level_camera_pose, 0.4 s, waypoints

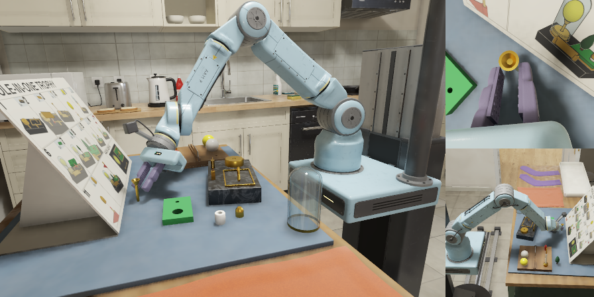R -192 233 572, -39 61 -69, -87 0 49, 19. Base. Camera 279, -1 27 96, 100 4 0
R452558393461561431413500549019 B500500500

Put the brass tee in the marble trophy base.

R452559391462562431412500548019
